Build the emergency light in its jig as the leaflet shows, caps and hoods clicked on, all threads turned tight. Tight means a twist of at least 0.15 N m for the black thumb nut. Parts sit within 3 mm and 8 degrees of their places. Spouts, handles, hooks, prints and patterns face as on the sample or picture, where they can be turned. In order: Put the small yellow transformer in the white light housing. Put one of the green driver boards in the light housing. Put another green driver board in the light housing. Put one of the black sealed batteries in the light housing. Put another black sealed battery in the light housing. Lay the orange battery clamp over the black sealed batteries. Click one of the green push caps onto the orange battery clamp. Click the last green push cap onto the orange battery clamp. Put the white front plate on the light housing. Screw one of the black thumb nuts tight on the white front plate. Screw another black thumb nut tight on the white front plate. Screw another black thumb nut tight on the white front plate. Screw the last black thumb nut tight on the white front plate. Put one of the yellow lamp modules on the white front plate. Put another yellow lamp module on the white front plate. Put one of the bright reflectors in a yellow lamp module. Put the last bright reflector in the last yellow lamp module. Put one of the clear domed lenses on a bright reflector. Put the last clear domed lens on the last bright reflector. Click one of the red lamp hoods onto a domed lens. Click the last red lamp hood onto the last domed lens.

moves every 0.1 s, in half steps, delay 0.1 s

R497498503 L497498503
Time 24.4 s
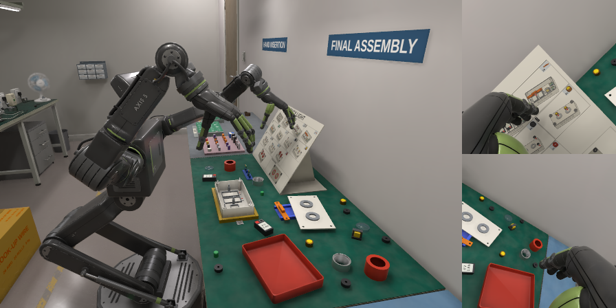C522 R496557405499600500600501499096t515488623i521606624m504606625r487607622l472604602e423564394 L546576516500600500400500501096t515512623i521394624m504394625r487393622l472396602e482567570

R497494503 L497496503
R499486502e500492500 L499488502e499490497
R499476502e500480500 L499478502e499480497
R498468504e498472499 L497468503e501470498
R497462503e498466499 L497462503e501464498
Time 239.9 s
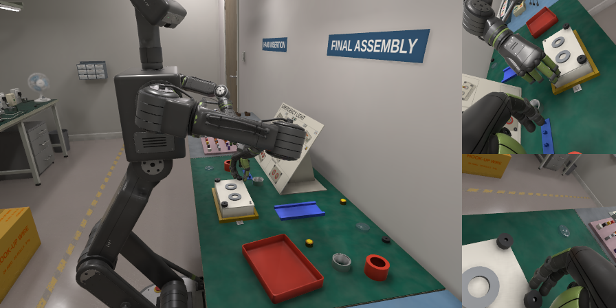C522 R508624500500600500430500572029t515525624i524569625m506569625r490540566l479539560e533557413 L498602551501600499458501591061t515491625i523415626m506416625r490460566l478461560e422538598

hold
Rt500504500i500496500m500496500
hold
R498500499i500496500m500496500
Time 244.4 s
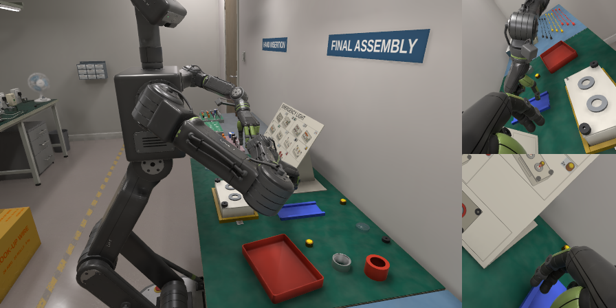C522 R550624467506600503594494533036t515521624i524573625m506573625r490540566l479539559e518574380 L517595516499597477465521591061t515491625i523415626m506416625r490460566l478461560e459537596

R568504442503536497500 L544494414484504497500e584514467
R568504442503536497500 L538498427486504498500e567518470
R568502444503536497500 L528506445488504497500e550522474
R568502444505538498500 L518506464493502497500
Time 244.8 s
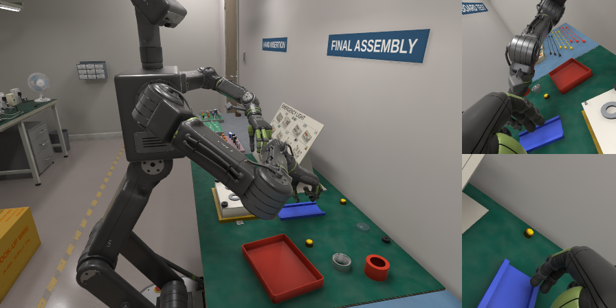C522 R566625455508600504599492507036t515521624i524573625m506573625r490540566l479539559e517573377 L527595498499594467469531590061t515491625i523415626m506416625r490460566l478461560e474540590

R568502444505538498500 L505502485
R568504442505536498500
R568504444503536497500
R568504444505536498500
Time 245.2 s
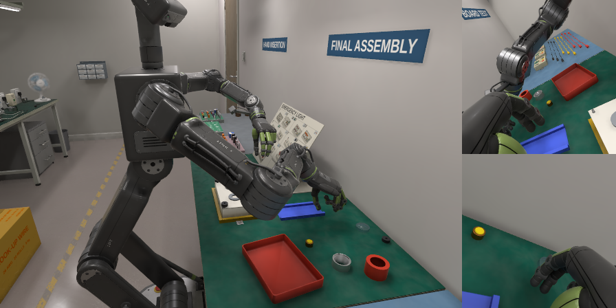C522 R581626443510599505597491479036t515521624i524573625m506573625r490540566l479539559e517573377 L529596495500594465469533589061t515491625i523415626m506416625r490460566l478461560e476541589

R568502444505536498500
R568502444505536498500e516496522
R569504445505538498500e520492528
R567504446505536498500 L498498499
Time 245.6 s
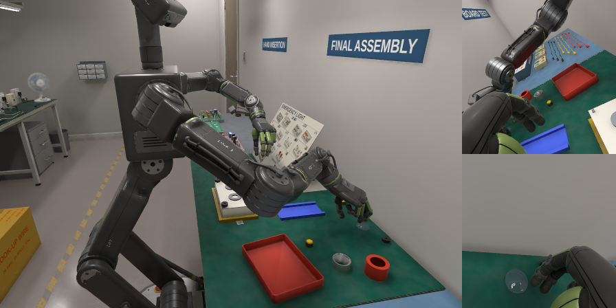C522 R597628431512599506588492453036t515521624i524573625m506573625r490540566l479539559e520573382 L529596495500594465469533589061t515491625i523415626m506416625r490460566l478461560e476541589

R562504446505534498500
R552506455505530498500
R538510466503524499500
R524510480503514499500
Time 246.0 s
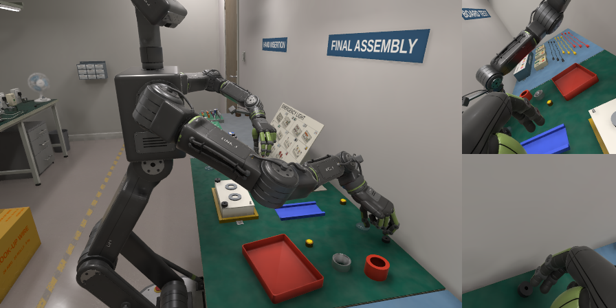C522 R610629421514599507574494433036t515521624i524573625m506573625r490540566l479539559e524572389 L529596495500594465469533589061t515491625i523415626m506416625r490460566l478461560e476541589

R508504492501506498500
R499498497
hold
hold
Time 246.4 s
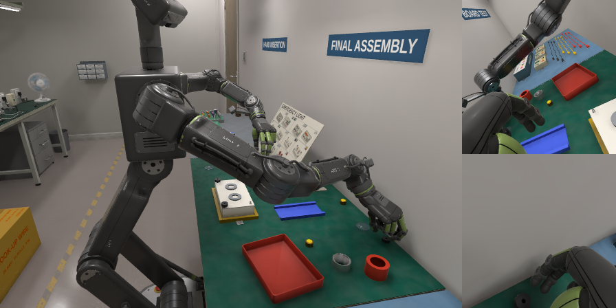C522 R613631420515599507571494429036t515521624i524573625m506573625r490540566l479539559e524572390 L529596495500594465469534589061t515491625i523415626m506416625r490460566l478461560e476541589

hold
hold
L499498497
hold
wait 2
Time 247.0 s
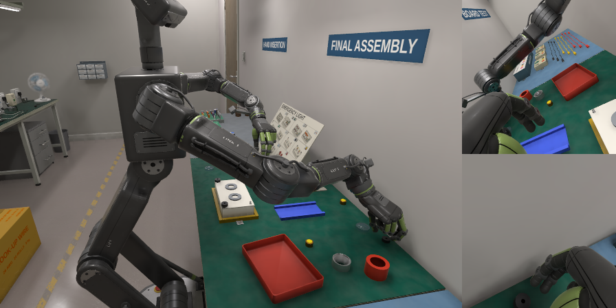C522 R613631419515599507571494430036t515521624i524573625m506573625r490540566l479539559e524572390 L529596495500594465469533589061t515491625i523415626m506416625r490460566l478461560e476541589

R506510501
R513524501
R510530502
R504524502
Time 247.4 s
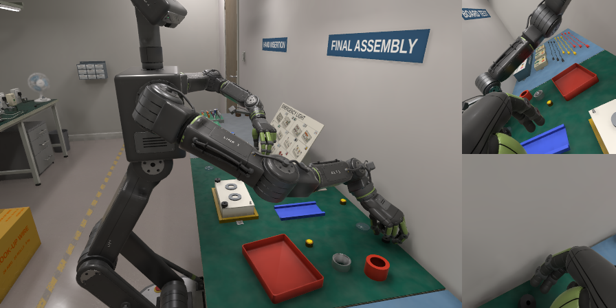C522 R615635420515599507571494430036t515521624i524573625m506573625r490540566l479539559e525573394 L529596495500594465469533589061t515491625i523415626m506416625r490460566l478461560e476541589

R500512500
hold
hold
hold
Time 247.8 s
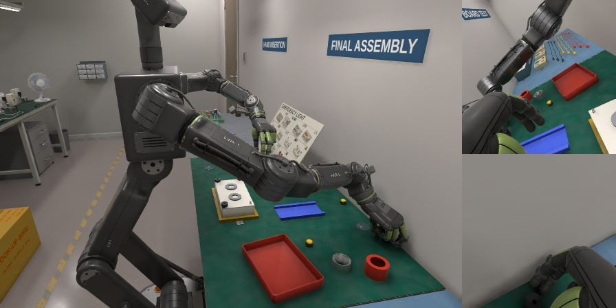C522 R615637420515599507571494430036t515521624i524573625m506573625r490540566l479539559e525574396 L529596495500594465469534589061t515491625i523415626m506416625r490460566l478461560e476541589

Rt500504500i500495500m500495500
R498498499
Ri500495500m500495500
Rt500504500i500495500m500495500
Rt500504500i500495500m500495500
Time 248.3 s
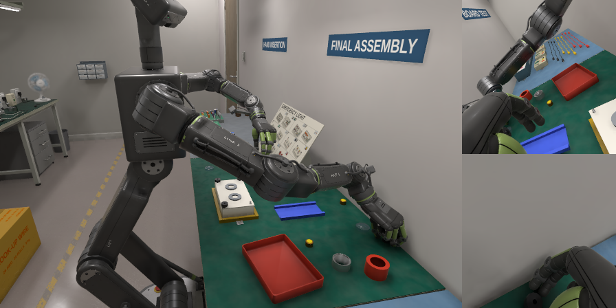C522 R615637420515599507571494430027t515525624i524567625m506567625r490540566l479539559e525574396 L529596495500594465469534589061t515491625i523415626m506416625r490460566l478461560e476541589

Rt500504500i500495500m500495500
Rt500504500i500495500m500495500
Rt500504500i500495500m500495500
Rt500502500i500495500m500495500
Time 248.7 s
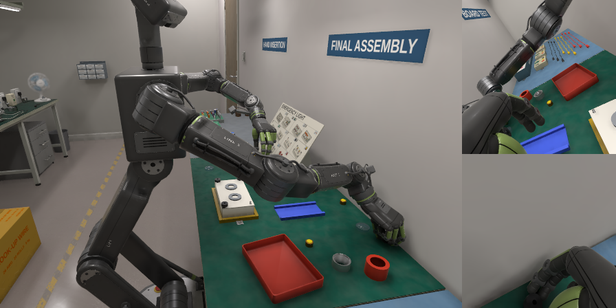C522 R615637420515599507571494430018t515528625i524561626m506561626r490540566l479539559e525574396 L529596495500594465469534589061t515491625i523415626m506416625r490460566l478461560e476541589

R496496498i499499500m500499500
R493484501500494500500t500507498i499497499m500498498r500500499
R488472503498488499500t501514496i499496498m500496497r500500497l500500498
R472470510496480500500t501516496i499494498m499493497l501500497
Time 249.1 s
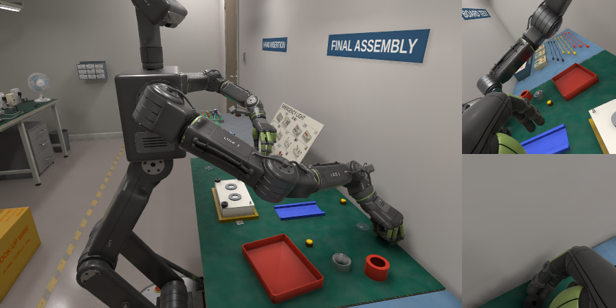C522 R614634420515599507574493433016t515529624i524560626m506560625r490540565l479539559e524573392 L529596495500594465469534589061t515491625i523415626m506416625r490460566l478461560e476541589

R454474515496474500500i499493497r500500497
R442478519496468500500m499492497r500500497l501501497e479494438
R437482521496464500500i498492497m500492497r500500497e478490440
R436486522495464502500t502514496i498493498r500500497l500500498
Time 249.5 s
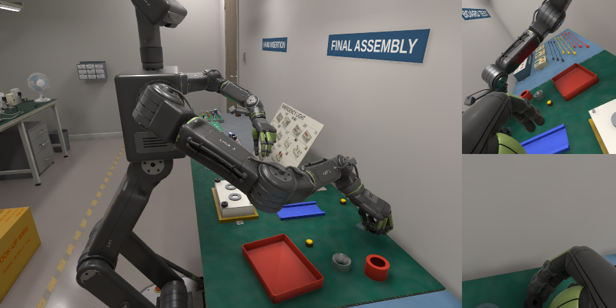C522 R603629424513599506587491451014t514530624i524559625m506560625r490540561l479540555e519572379 L529596495500594465469534589061t515491625i523415626m506416625r490460566l478461560e476541589

R435488524495464502500m500493497r500500497l500500498
R435488524495462502500
R435486524495462502500r500501497l500501498
R435486524495464502500
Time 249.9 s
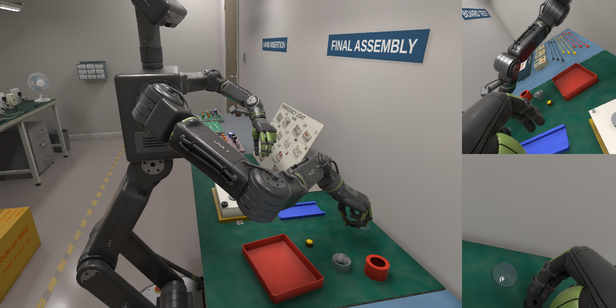C522 R588627429511599505597491478015t515530624i524560625m506560625r490540558l479540553e514571370 L529596495500594465469534589061t515491625i523415626m506416625r490460566l478461560e476541589

R436488522495464502500
R436488522497464503500
R435488524497464501500r499501499l500501499e486482472
R435488524497464501500
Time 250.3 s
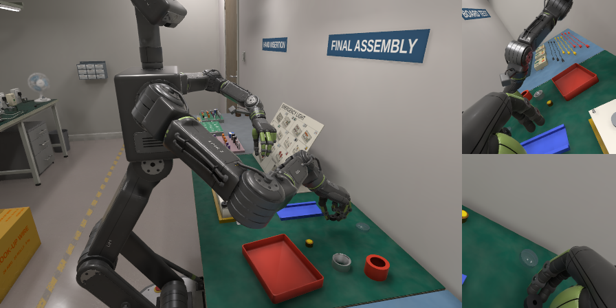C522 R574625434509600504600491504015t515530624i524560625m506560625r490541557l479541552e510568363 L529596495500594465469533589061t515491625i523415626m506416625r490460566l478461560e476541589

R435486524495464502500
R435486524495464502500r500502499
R438488523497464503500
R436488522497464503500
